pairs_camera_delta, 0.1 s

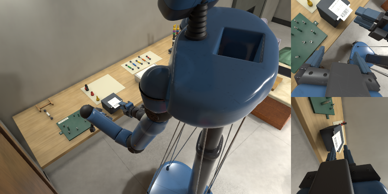R -163 58 1462, -64 -24 73, -26 -83 -50, 27. L -267 134 1346, 20 25 95, 95 19 -26, 94. Base. Camera 2049, -4 -71 -70

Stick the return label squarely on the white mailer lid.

R: position x=-6 y=+5 z=+14 rotation rx=+0.0 ry=-0.3 rz=-0.4 | L: position x=+0 y=+0 z=+0 rotation rx=+0.1 ry=+0.0 rz=+0.0 | base forward=+0 left=+0 turn_left=+0.0
